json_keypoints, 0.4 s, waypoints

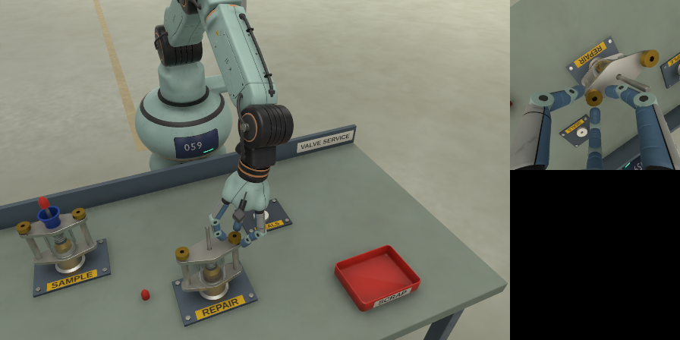R 603 -62 974, 0 -26 -97, -89 -44 12, 37, tips 0 -27 146, 23 13 146, -23 13 146. Base. Camera 1126 -243 1566, -73 31 -61, 40 92 0
{"arm": {"points": [602.6, -30.9, 1090.1, 628.0, -49.6, 970.9, 577.3, -74.4, 977.5], "thumb": [0.0, -26.9, 146.4], "index": [22.8, 12.9, 146.3], "middle": [-22.6, 13.1, 146.3]}, "base": [0.0, 0.0, 0.000]}

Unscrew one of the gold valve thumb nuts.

{"arm": {"points": [602.2, -36.6, 1081.1, 620.0, -54.4, 962.2, 585.6, -71.3, 965.8], "thumb": [0.0, -18.1, 143.4], "index": [12.0, 7.1, 141.7], "middle": [-11.4, 6.5, 141.9]}, "base": [0.1, 0.0, 0.000]}
